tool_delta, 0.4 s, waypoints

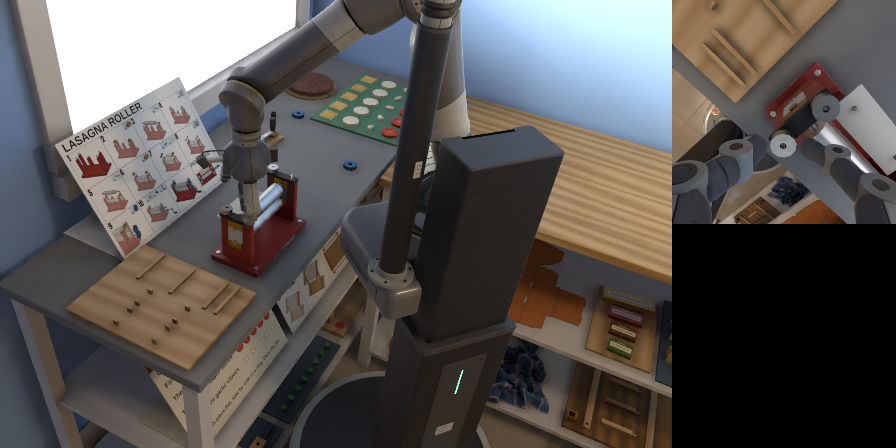R -130 838 1101, 0 100 -2, -29 2 96, 31, tips 0 -28 176, 30 123 159, 0 26 178, -30 123 159. Base. Camera 1870, 5 62 79, 100 -8 0

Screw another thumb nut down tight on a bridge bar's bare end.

R501500500500498409501t500500500i500503498m500500500r500502498 B500500500
